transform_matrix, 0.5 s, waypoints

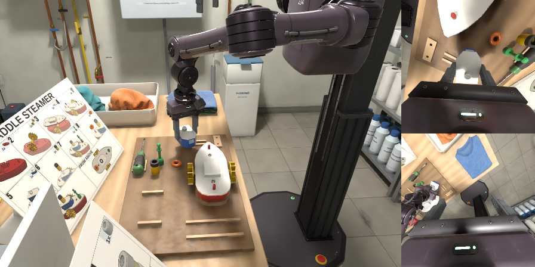R 396 -152 437, 0 0 -100, -53 -85 0, 110. L 488 101 83, 0 0 -100, 91 41 0, 54. Base. Camera 498 950 615, -6 -84 -53, -100 7 0
right matrix: 0.849 -0.529 -0.003 0.396 -0.529 -0.849 0.002 -0.152 -0.004 0.000 -1.000 0.437; gripper: 0.110
left matrix: -0.411 0.912 0.002 0.488 0.912 0.411 -0.004 0.101 -0.005 0.000 -1.000 0.083; gripper: 0.054
base: 0.000 0.000 0.000

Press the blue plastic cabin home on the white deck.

right matrix: 0.849 -0.529 -0.003 0.396 -0.529 -0.849 0.000 -0.152 -0.002 0.001 -1.000 0.437
left matrix: -0.909 0.418 0.002 0.470 0.418 0.909 0.003 0.149 -0.001 0.004 -1.000 0.125; gripper: 0.044
